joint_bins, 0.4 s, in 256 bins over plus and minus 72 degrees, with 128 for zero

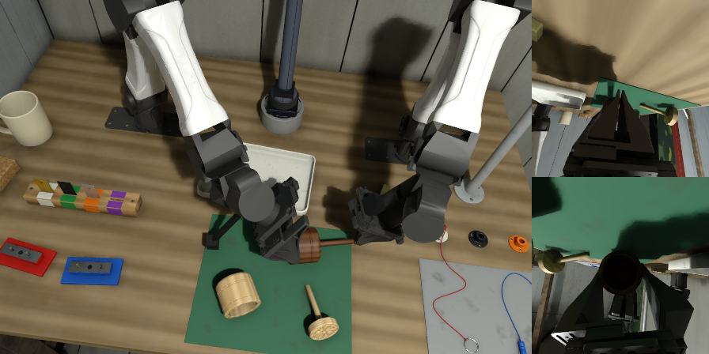R joints 41 17 117 5 53 -55, 350 49 38, 0 79 -61, -94 -21 -28, 64. L joints 13 -5 132 36 59 -60, 317 181 32, 12 -56 -82, 98 20 1, 4. Camera 704 7 741, -58 -3 -81, -11 99 5

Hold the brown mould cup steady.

128 128 128 128 128 128 201 132 129 131 115 120 136 13
